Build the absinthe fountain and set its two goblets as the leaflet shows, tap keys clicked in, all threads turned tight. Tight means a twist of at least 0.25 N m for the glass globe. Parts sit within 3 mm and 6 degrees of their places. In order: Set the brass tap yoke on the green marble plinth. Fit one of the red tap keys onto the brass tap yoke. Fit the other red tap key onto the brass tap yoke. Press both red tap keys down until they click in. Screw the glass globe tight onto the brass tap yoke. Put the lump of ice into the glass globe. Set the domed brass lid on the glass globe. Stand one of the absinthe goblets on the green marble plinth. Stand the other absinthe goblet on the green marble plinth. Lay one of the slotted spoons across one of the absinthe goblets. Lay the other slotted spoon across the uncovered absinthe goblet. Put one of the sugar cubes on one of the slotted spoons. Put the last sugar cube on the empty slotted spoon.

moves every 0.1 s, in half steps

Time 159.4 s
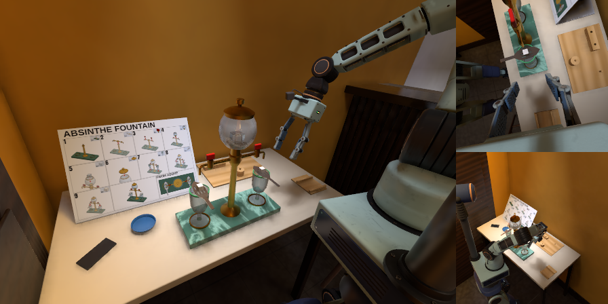C527 R554577414468593482451500587069e633465378

hold
hold
hold
hold
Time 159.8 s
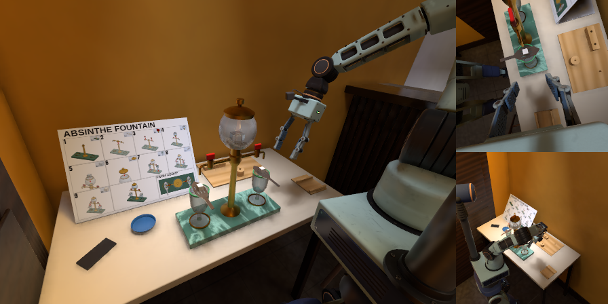C527 R554577414468593482451500587069e633465378

hold
hold
hold
hold
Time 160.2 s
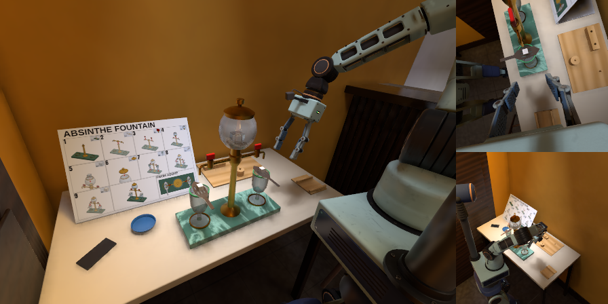C527 R554577414468593482451500587069e633465378

done
